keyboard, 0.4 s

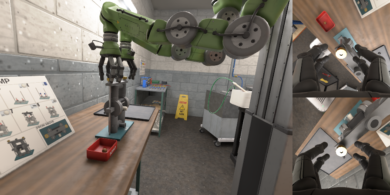R -118 44 827, 1 100 0, -81 0 -59, 68, tips 18 -42 147, 18 42 147, -18 41 147, -18 -42 147. L -153 44 641, 0 100 0, -66 0 75, 68, tips 18 42 147, 18 -42 147, -18 -42 147, -18 42 147. Base. Camera 318, 1 18 98, 100 -6 0

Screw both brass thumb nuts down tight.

R> d8 r20 w24 z2 L> a1 r21 s25 z3 index 0 1 0 ring 0 -1 0
